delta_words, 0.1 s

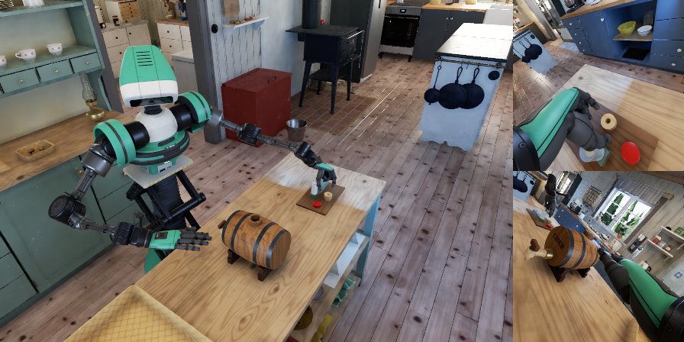R -271 857 803, 48 88 4, 88 -48 6, 28, tips 55 104 74, 27 141 100, 5 153 102, -18 145 97, -40 123 85. L 293 926 1252, 8 96 -25, -92 -2 -40, 36, tips 15 -12 125, 15 -82 125, 6 -44 74, -10 -41 66, -21 -40 59. Base. Camera 1809, -2 55 83, 100 4 0

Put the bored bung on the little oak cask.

R right 0 open 1t500500500i500502497m500500500r500500500l500500500 L right 6 down 10 near 1 ccw 1 tipright 1 close 1t500500500i500499500m500500499r500500500l500500500 B500500500
